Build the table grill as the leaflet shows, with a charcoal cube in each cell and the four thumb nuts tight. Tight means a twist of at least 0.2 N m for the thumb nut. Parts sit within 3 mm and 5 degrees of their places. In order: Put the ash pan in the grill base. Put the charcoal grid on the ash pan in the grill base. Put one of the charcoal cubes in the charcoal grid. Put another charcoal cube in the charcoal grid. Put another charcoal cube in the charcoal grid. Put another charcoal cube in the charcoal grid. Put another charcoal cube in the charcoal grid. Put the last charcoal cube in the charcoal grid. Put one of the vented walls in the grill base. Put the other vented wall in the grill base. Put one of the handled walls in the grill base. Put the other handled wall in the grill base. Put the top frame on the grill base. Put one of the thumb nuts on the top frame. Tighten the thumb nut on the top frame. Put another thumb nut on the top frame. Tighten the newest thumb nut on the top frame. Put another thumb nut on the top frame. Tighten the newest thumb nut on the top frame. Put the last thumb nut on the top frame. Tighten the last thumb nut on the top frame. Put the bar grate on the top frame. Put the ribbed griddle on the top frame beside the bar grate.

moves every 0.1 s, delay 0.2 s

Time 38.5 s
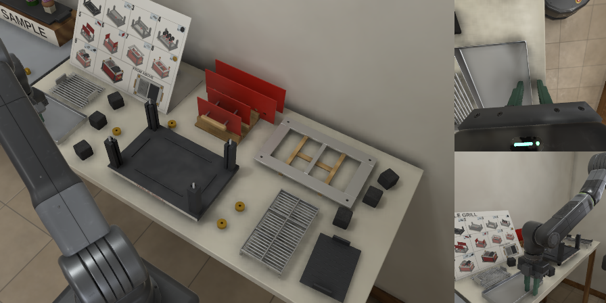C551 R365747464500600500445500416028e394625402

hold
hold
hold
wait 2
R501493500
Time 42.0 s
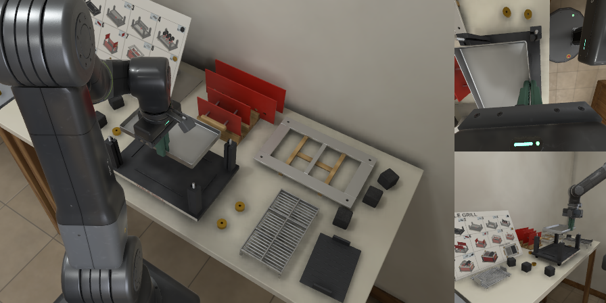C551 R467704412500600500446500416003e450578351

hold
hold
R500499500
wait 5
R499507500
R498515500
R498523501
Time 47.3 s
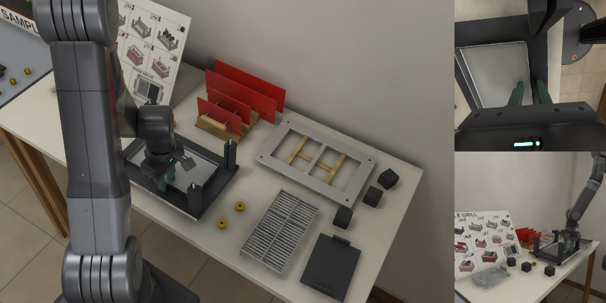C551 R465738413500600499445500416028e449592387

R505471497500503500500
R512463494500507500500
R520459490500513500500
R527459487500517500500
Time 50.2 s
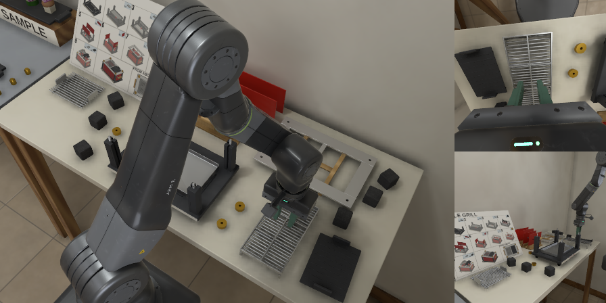C551 R538728381500600500416500555028e492591365

R498499500
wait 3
R499506501
R498513503
R498518503
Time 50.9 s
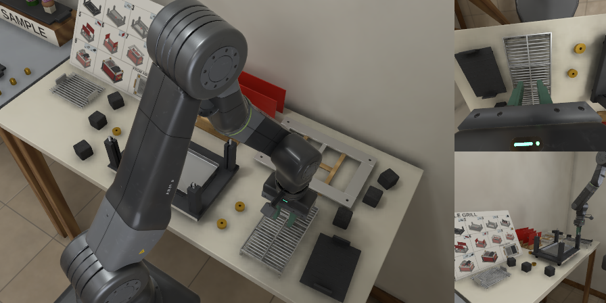C551 R538729381500600500416500555028e493591365

R499520502500499499500
R499519500
R499515499
R500510499
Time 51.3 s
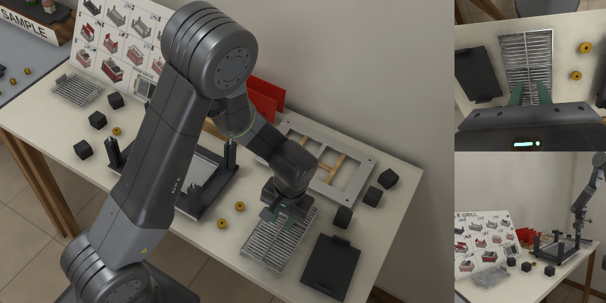C551 R538737382500600500416500554028e498596371

R499507500
R499503500
hold
hold
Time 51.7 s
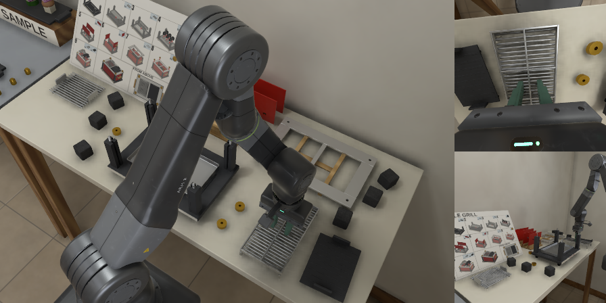C551 R538741382500600500416500554028e500598372

R499500499500500500472
hold
R499499500
hold
hold
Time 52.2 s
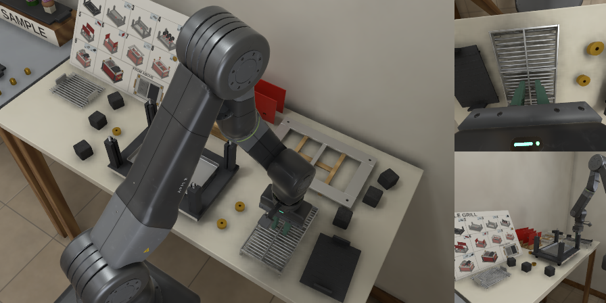C551 R538741382500600500416500554002e500599372

hold
R498493500
R496482501500498500500
R491468505500495500500
R485457509501491500500
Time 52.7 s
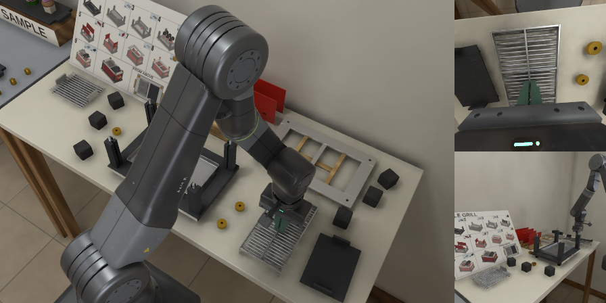C551 R537738383500600500415500553003e498596371

R481452512500488500500
R478450514500486500500
R477450515500486500500
R477450515500486500500
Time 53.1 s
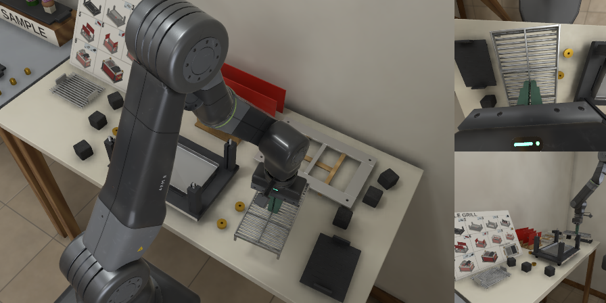C551 R530719388500600500408500538003e481586362

R474454517500483500500
R469460520501480500500
R463471524501477500500
R458486528500473501500
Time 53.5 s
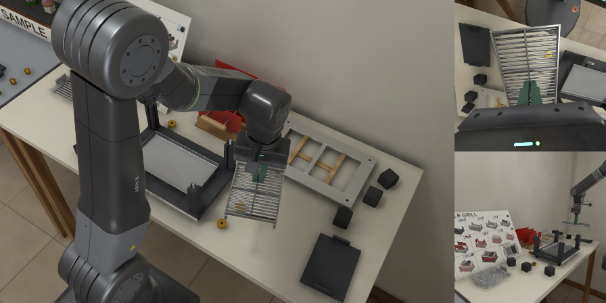C551 R518700395500600500401500513003e465579351

R455496531500470501500
R454499532500470500500
R453499531500470500500
R452500530501470501500
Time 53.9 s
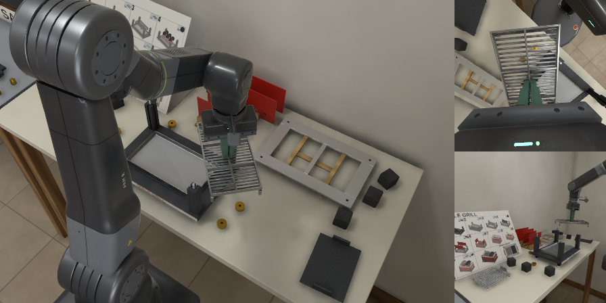C551 R500696408500600500404500471003e458578350

R453500531501470501500
R454500531500470500500
R459510528500473500500
R468528521500479501500
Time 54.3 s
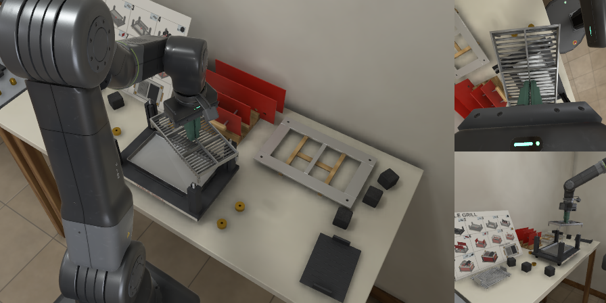C551 R479696421500600500427500432003e453579355

R479541514500487501500
R489545508501493501500
R495542503501496500500
R498535501
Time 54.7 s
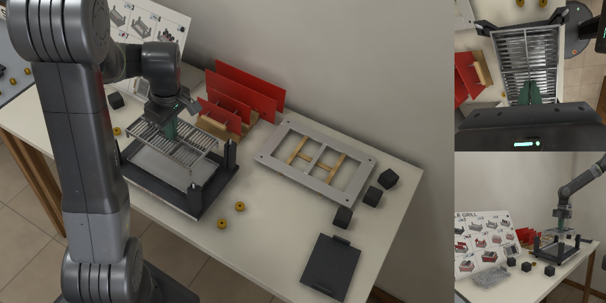C551 R469709428500600500443500418003e451582366

R498526500500499500500
R499517499
R500509499
R500502499
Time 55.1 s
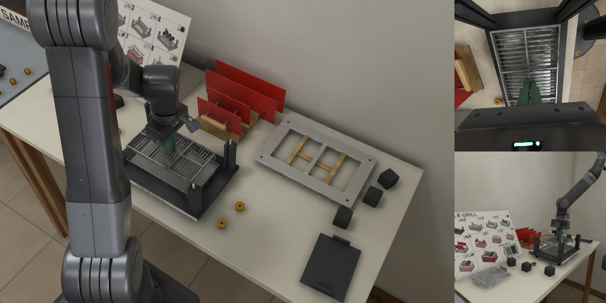C551 R468725429500600500446500416003e451589381

hold
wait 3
R501498498
hold
hold
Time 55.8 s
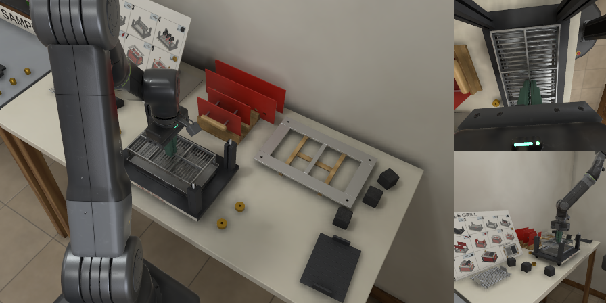C551 R468726429500600500445500416003e451589381

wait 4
R501500498
R501502498499500500500
R500503498
R500504499
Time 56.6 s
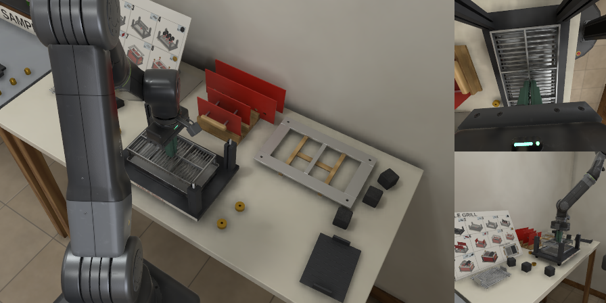C551 R468726429500600500445500416003e451589382

R500504499
R500503499
R500503498
R500504498
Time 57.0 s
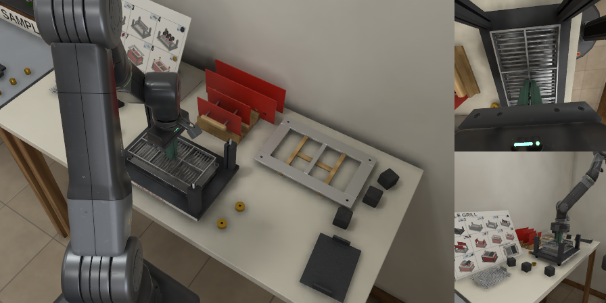C551 R469729428500600499445499416003e451591384

R500504499
R500504499
R500502499
hold
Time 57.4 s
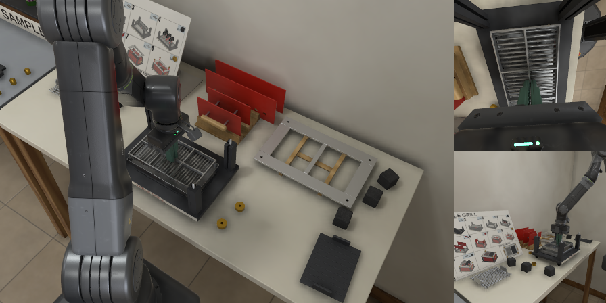C551 R468731428500600499445499416003e451592387

hold
R501499499500500500540
R501499499500500500540
R500499499500500500540
R500498498500500500540
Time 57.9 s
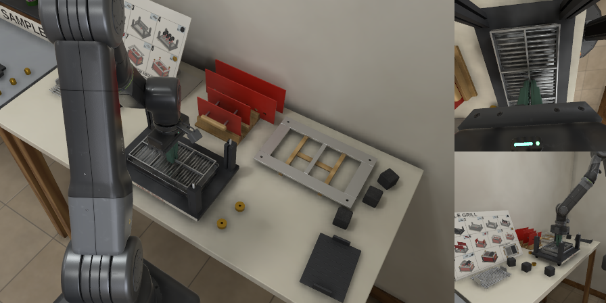C551 R469732428500600499445499416003e451592387

R500498498500500500540
R500499498500500500537
R500500499
hold
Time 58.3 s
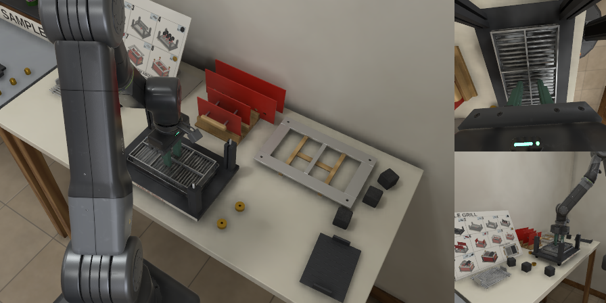C551 R469732428500600499445499416051e451592387

R500498499
R500488499
R497478501
R486476510
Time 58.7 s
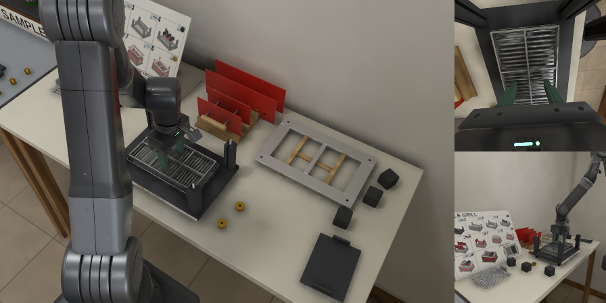C551 R469731428500600499445499416056e451591385

R473482520
R463494527500501500500
R459504530
R457508532501501501500
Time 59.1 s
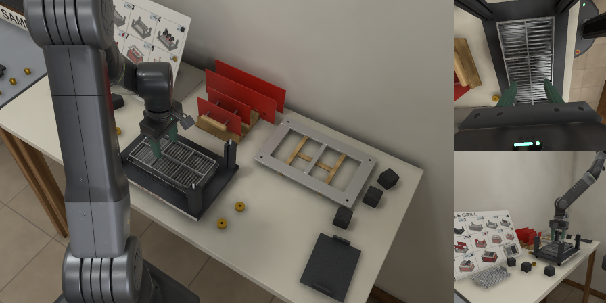C551 R461722434500600499445499416056e446590383

R457508532501501501500
R457508531500501500500
R458508531500501500500
R458508531501501500500
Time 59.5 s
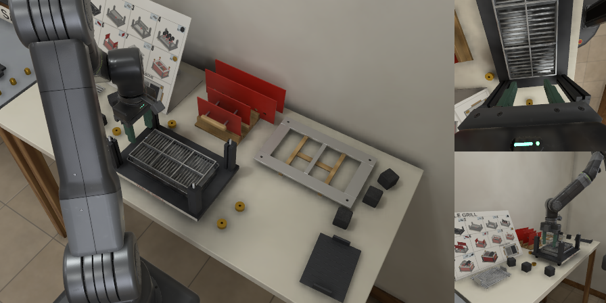C551 R444726447500600499444499417056e439594389

R458508531501501501500
R461507529501501501500
R465507526
R470505522501501500500
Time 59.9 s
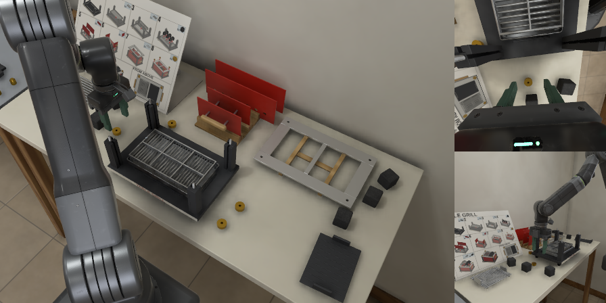C551 R425729461500600499443500418056e428603398

R476504517
R483502511
R490502507
R495500503
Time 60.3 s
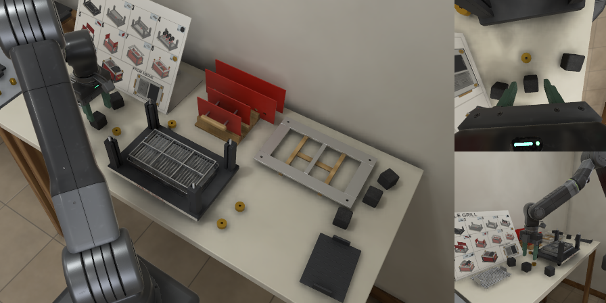C551 R411733472500600500442500419056e420611404

hold
hold
hold
R500505499
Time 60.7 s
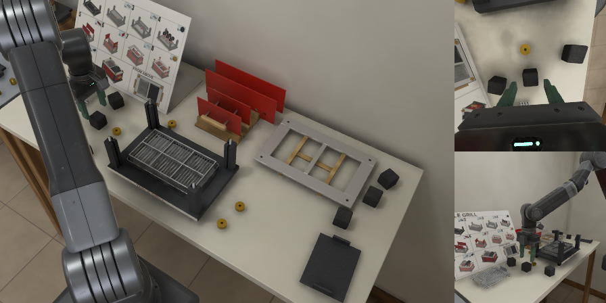C551 R409733473500600500442500419056e419612405

R499511499
R498516499
R499518499
R500516499
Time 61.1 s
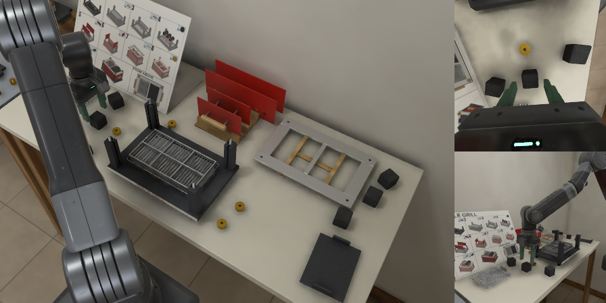C551 R408737473500600500442500419056e418614407

R501513499
R501509499
R500506499
R500503499
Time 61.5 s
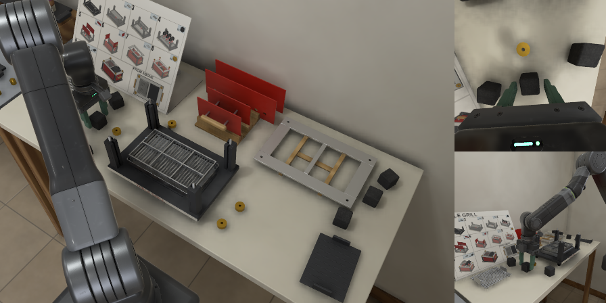C551 R408744473500600500442500419056e417618409

hold
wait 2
R500498499500500500474
hold
hold
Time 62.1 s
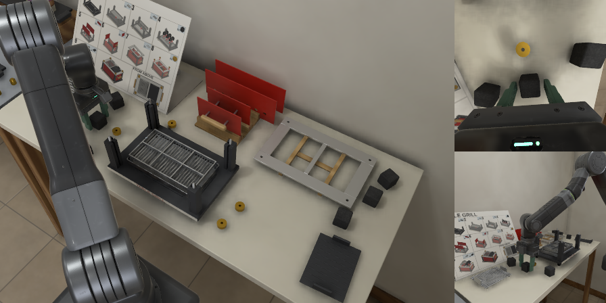C551 R408745473500600500442500419056e417619410

hold
hold
hold
hold
